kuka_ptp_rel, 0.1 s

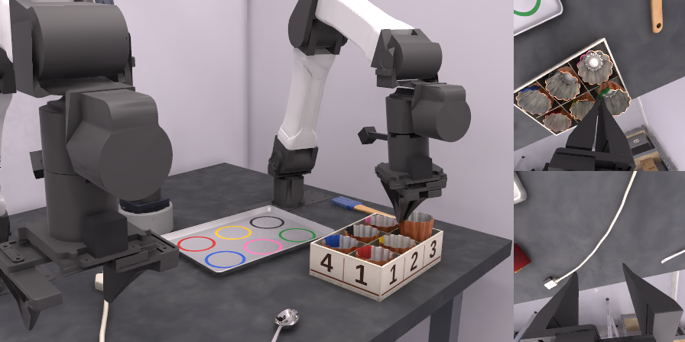R joints 1 26 72 83 91 0, 398 -294 121, -3 -1 -100, -3 100 -1, 75. L joints 16 19 93 66 96 -17, 380 241 79, 7 8 -99, 53 84 11, 4. Camera 878 -463 386, -74 61 -27, 64 77 0

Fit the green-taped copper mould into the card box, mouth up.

L: PTP_REL {A1 0.00, A2 0.04, A3 0.88, A4 -1.05, A5 0.02, A6 0.02}
L: GRIP(0.0)
